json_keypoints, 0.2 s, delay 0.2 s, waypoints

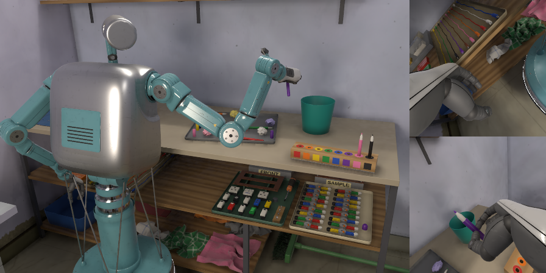R 415 -634 1054, 74 30 -60, 38 -93 0, 0, tips 18 35 106, 20 55 108, 6 45 63. L 111 323 478, -26 0 -97, -97 0 26, 46, tips 15 -16 124, 21 -77 125, 4 -77 125. Base. Camera -1123 -945 1456, 84 38 -38, 40 -92 -4
{"right": {"points": [325.2, -670.6, 1125.3, 410.8, -625.0, 1053.9, 418.3, -643.5, 1053.9], "thumb": [18.2, 35.2, 105.6], "index": [20.0, 55.5, 108.0], "middle": [6.3, 44.7, 62.7]}, "left": {"points": [141.3, 323.0, 594.5, 78.5, 323.0, 487.0, 142.7, 322.7, 470.0], "thumb": [15.1, -16.0, 124.3], "index": [21.1, -77.4, 125.4], "middle": [4.3, -77.4, 125.0]}, "base": [0.0, 0.0, 0.000]}

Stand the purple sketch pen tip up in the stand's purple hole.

{"right": {"points": [281.5, -741.6, 1123.2, 386.7, -715.7, 1070.5, 389.7, -736.4, 1070.5], "thumb": [20.3, 47.4, 99.4], "index": [21.2, 41.7, 98.9], "middle": [6.3, 44.7, 62.6]}, "left": {"points": [141.0, 323.2, 594.8, 78.6, 323.2, 487.2, 142.1, 322.9, 470.4], "thumb": [15.3, -16.2, 124.4], "index": [21.1, -78.3, 125.5], "middle": [4.2, -78.1, 125.1]}, "base": [0.0, -0.6, 0.000]}
